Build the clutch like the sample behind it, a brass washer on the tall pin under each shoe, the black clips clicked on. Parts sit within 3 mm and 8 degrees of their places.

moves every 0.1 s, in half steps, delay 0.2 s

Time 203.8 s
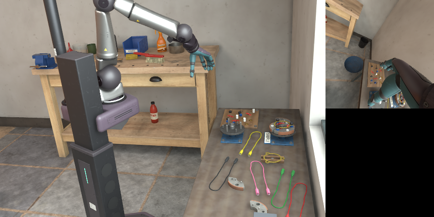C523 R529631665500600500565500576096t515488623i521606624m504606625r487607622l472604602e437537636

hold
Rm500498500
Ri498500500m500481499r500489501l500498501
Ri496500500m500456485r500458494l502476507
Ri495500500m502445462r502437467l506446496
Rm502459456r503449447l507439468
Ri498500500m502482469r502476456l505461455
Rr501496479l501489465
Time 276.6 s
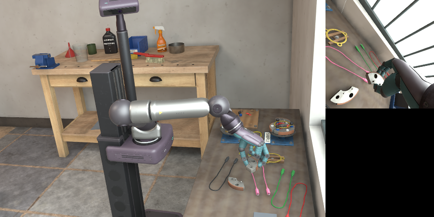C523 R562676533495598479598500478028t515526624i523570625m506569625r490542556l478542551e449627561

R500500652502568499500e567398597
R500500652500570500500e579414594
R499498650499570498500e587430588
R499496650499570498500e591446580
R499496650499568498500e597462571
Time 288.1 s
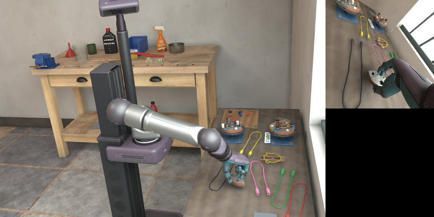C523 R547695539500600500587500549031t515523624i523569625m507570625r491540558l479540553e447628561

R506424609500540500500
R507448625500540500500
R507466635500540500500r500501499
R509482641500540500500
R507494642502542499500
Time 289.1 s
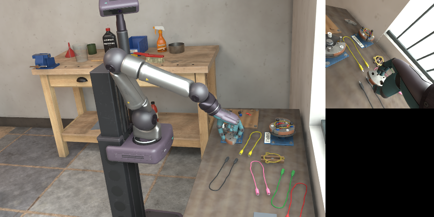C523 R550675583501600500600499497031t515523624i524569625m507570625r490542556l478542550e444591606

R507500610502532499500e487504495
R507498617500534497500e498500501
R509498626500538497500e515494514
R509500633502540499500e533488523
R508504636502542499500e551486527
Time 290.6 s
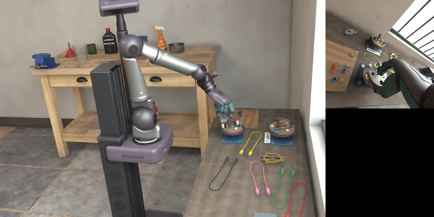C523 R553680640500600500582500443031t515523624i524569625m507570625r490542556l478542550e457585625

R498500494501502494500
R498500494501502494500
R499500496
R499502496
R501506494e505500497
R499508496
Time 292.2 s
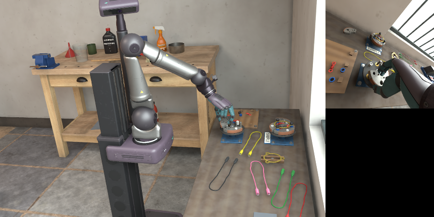C523 R553685639503600500581498442031t515523624i523569625m507569625r490542556l478542550e459584628

hold
hold
R499502498500500500500m500503501
Ri500501501
Ri500502501m500504502
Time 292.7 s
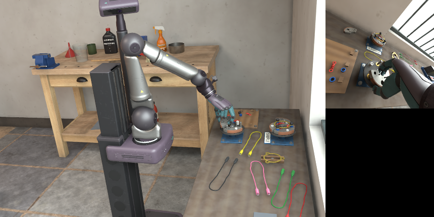C523 R553686639503600500581498442036t515520624i523571625m507571624r490542556l478542550e459584629

R499500498
R499492498m501504502
R499484498m501504502
R499482498i501502500m501504501
Ri500501500r500500501l500500501e501502470
Ri500500499m499499499r500500502l500499501e505504469
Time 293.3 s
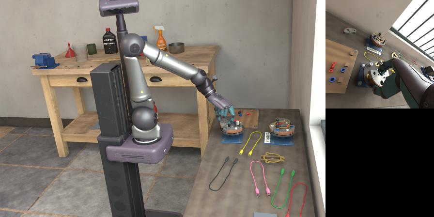C523 R553685639503600500581498442038t515520624i523573626m507574626r490542556l478542550e459585628

Ri500499500e510504466
Rr500500502l500500501e512506462
Rl500500501e518508456
R500500500t500498500i500502500m500502500l500500501e520510449
R515486504500490500500t500497500i500503500m500503500r500498503l500500501e523512449
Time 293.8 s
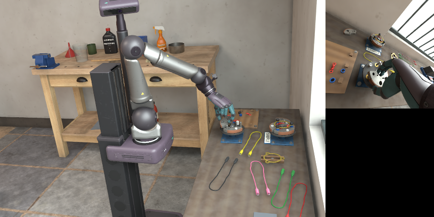C523 R553683639503600500581498442039t515520624i524573626m507574625r490541558l478541552e459585621

R539468509500478500500i500503500r500499505l501498503e522512455
R569460517500464500500l501499503e534510468
R596464525500452500500r500501503e555510478
R617472530500444500500r500500502l500500502e586522456
R632482534500438500500r500500502e617542427
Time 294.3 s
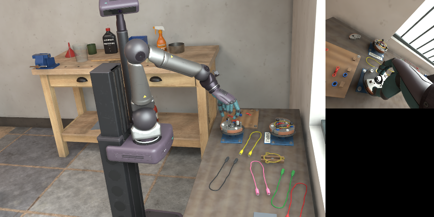C523 R560679641502600500588498452044t515517624i524576626m507577626r490540563l478540555e464587612

R640492535500436500500l500500502e639566409
R646498536498434501500e651588408
R647502538497432500500l500500502e653604418
R647504538499432498500e653618436
R646508536499432498500e650628455
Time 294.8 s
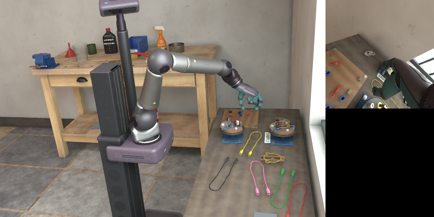C523 R587676649501600501600499494045t515517624i524576626m507577626r490541566l478540558e486596599

R646514536499432498500l501499501e647638476
R640530535499432498500e643646497
R631554532500432500500
R607576527502438499500
R573588517502446499500
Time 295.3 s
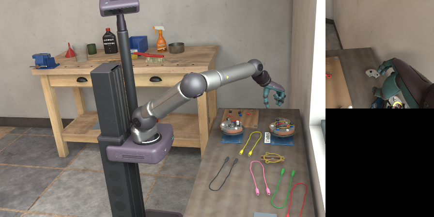C523 R616678657500600500592500540045t515517624i524576626m507577626r490540566l479539560e517621591

R541578510500460497500
R517552503
hold
hold
hold
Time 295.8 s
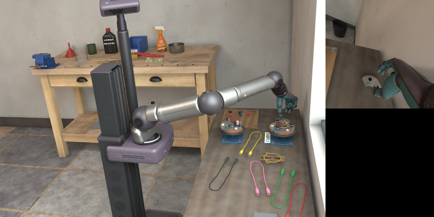C523 R628693660500600500576500565045t515517624i524576626m507577626r490540566l479539560e533643595

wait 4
R498496497
hold
hold
R496498498
hold
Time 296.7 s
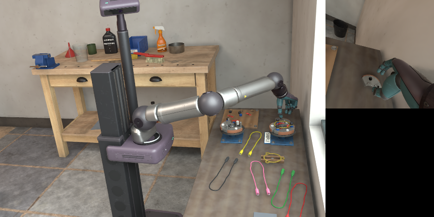C523 R628693660500600500575500566045t515517624i524576626m507577626r490540566l479539560e533644595

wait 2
R499512498
R500524500500498500500
R498538501e508526497
R498542501t500505501i500494500m500495500e510528497
R497532500t500505501
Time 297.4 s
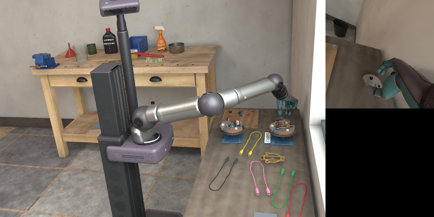C523 R628696660500600500575500566045t515517624i524576626m507577626r490540566l479539560e533644594

R497520500t500505500i500494500m500494500
R497508500500500500500t500506500i500494500m500494500
Rt500506500i500494500m500494500
Rt500500499i500499500m500494500
Rt500505499i500496499m500498499
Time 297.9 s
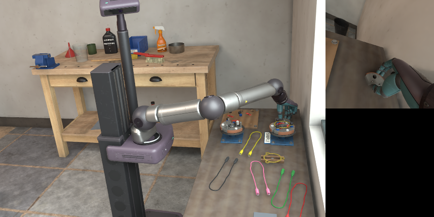C523 R628701660500600500575500566032t515523625i524570626m507570626r490540566l479539560e534648594

Rt501513497i499493498m499496498r500500498l500500498
Rt502521495i499491498m499493497r500500497
Rt502521494i499491497m499492497l501500497
Ri499489497m500491497r500500497
R497496500r500500497l501501497
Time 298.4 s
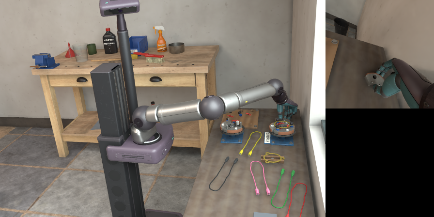C523 R628701660500600500575500566028t515524624i524568626m506568625r490540564l479539558e534648594

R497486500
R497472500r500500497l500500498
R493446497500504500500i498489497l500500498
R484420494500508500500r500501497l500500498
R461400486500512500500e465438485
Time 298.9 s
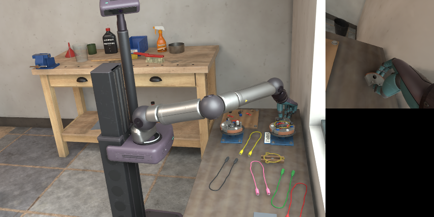C523 R628699660500600500575500566028t515525624i525567625m506568625r491540560l479540554e534647594

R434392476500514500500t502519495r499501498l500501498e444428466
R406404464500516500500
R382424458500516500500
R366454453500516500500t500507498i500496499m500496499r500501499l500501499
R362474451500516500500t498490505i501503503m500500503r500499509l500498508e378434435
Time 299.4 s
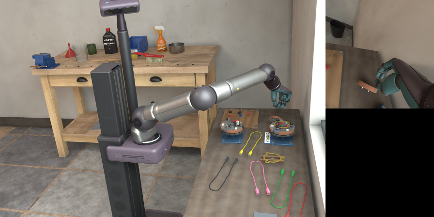C523 R618681656500600500580500560003t517541620i523558623m506560623r490541557l479541551e525635589

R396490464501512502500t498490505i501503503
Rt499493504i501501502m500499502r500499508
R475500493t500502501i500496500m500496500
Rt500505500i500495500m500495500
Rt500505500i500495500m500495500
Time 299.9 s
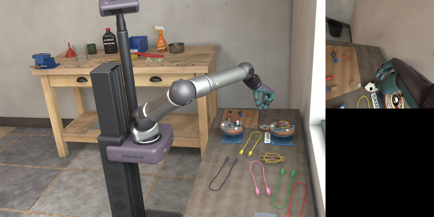C523 R598676648501600500585499553009t515534624i524559625m506558625r490540565l478539559e505623578

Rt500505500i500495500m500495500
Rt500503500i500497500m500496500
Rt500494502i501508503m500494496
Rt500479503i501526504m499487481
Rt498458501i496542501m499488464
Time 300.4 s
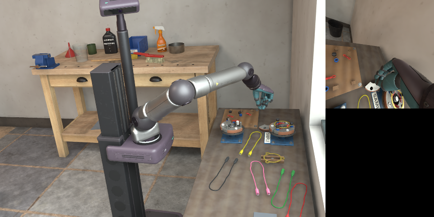C523 R597676648500600500585500553000t515541624i524552626m506552625r490540566l478539559e505623578

Rt501464499i493540496m500496459
Rt501469496i494524496m501505469
Rt501482496i494515496m501505485
Ri496509497
hold
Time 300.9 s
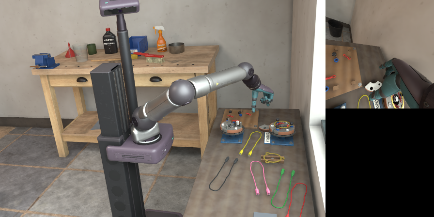C523 R597676648500600500585500553055t515499626i519597627m505541579r490540566l478539559e505623578

hold
R499506498494500495500t500508501i500491501
R499512498487500489500t500511501i500489501
R499520496481500484500t500515501i500487501
R499522496480500482500t500512500i500487500
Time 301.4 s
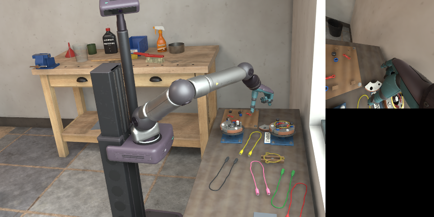C523 R597677648501600499585500553064t515492624i515599625m506543575r490540566l478539559e505622578

R499526496479498481500t500512500i500487500
R499526496479498481500t500513500i500488500
R499526496478498479500t500502500i500498500
R499526496478500479500t500517498i501484498m500500498r500500499l501500499e492466533
R498526497476500480500t500502500i500495500m500501500r500500501l501500500
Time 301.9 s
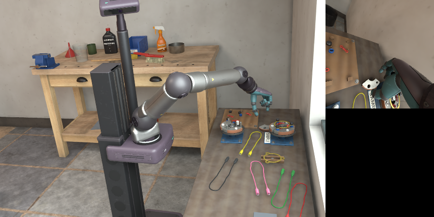C523 R598682647513598485585496553034t515512624i515580625m506543575r490540566l478539559e502616582

R498528497476500480500t500503500
R499528498476498480500t501511498i501490498m500501500r500501500
R498528497478498479500t500501500i500501500m500500501r500501500
R499528498479498481500r500500499
R498528497479500481500i499507501r500499500
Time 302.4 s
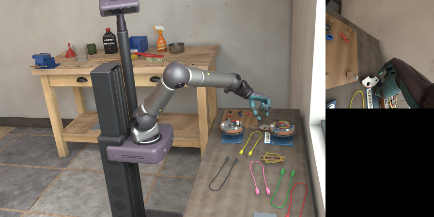C523 R599687645525592471584494554023t516519624i516572625m506544574r490540566l479539559e501609589

R497528500479500481500
R497528500479498481500m500500499
R497526500479498481500
R497522500483498483500
R497514500
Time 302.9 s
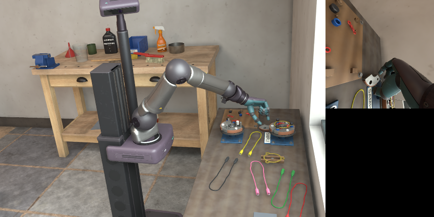C523 R600693645539582457582490556025t515519624i515574625m506544574r490540566l479539559e503607595

hold
R497502500498500497500
hold
hold
hold
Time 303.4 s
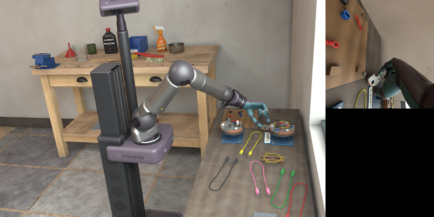C523 R600695644544576453581489557025t515519624i515574625m506544574r490540566l479539559e506609595

R498508501
R497518502
R497526502500502500500
R498526501
R498522501
R497518500
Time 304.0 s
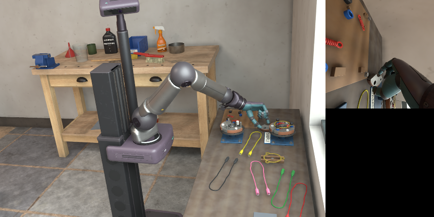C523 R600698645544576452581489557025t515519624i515574625m506544574r490540566l479539559e508611595

hold
hold
hold
Rt500505500i500496500
hold
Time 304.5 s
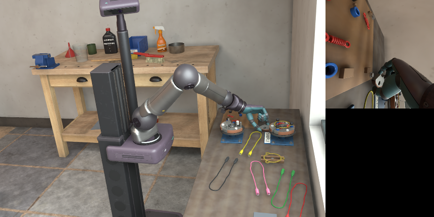C523 R600701645544576452582489557025t515519624i515574625m506544574r490540566l479539559e510613594

R497500500t500505500i500496500
Rt500504500i500496500
Rt500504500
Rt500503499
Rt501511497i501489497m500500498r500501498l500501498
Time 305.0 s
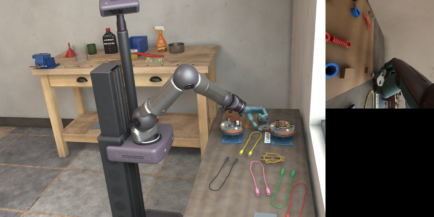C523 R599701645544576452582489557019t515524624i515571625m506544574r490540566l479539559e510613594

Rt501518495i502482495m500500497r500500497l500500497
Rt502518495i503481494m500500497r500500497
Rt502519495i503481495m500500497r500500497l501500497
Rt502515496i502484496m500500497r500500497
Rt501509498i500490498m500500497r500500497l501501498
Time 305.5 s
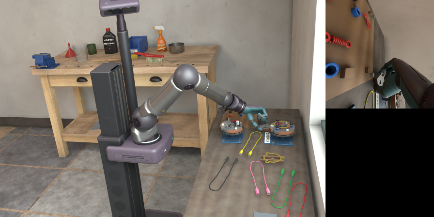C523 R599701645544576452582489557016t515525624i515569625m506544571r490540563l479539557e511613594

Rt501507499i500492499m500500497r500500497l500500498
Rm500500497l500500498
Ri501491498m500500497r500501497l500500498
Rm500500497l500501498
hold
